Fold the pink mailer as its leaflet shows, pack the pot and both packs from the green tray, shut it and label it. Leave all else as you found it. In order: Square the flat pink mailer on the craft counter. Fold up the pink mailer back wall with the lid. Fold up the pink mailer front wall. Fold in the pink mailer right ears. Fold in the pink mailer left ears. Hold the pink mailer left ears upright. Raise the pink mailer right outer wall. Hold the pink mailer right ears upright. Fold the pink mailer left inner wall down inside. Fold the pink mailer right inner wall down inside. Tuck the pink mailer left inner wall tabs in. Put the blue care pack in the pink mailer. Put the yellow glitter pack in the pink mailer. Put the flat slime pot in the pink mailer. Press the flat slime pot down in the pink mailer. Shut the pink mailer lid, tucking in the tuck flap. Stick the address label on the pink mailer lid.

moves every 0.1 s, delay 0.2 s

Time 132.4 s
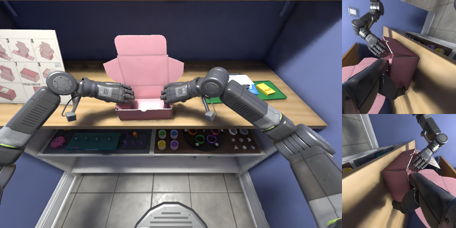C549 R497596351489577563402500483033t515523624i521570625m504571625r487571622l472574610e587582290 L443596351511577563402500517032t515477624i521429626m504430625r487429621l472427609e376584267 E500540

R504466492494502500500i500503500 L497458490491489498500l500499500
R513475492487507500500 L497466492485484495500i500499500m500499500
R521482491481513500500 L497471493480479494500t500499500i500501500m500501500r500501500l500501500
R527488490478515500500 L497475494478478493500
R530491489478516500500 L496476494478477493500t500499500m501500500l500501500
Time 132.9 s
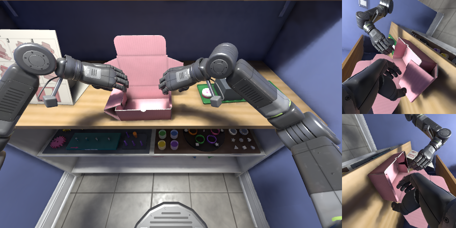C549 R499580348492584553401498489042t515518624i521575625m504575625r487576622l472578610e587572294 L441575347504586552400506498041t515481624i521425626m504425625r487425621l473423609e376574273 E500540

R534493493477516499500 L495477493478477493500t500495500i500503500m500501500
R536495498478516499500t500498500i500503500m500503500r500502500l500503500 L495478493478477493500t499500500i500501500m500499500r500501500l500501500
R542495505486520500500t500496500i500504500m500504500r500503500l500504500 L495478495478477493500t500496500i500503500m500502500l500501500
R547497511494524501500t500498500i500502500m500502500r500502500l500502500 L494479496479478493500t500501500i500501500m500502500r500502500l500502500
R553497516499527500500t500494500i500506500m500505500r500506500l500505500 L494479499480478492500
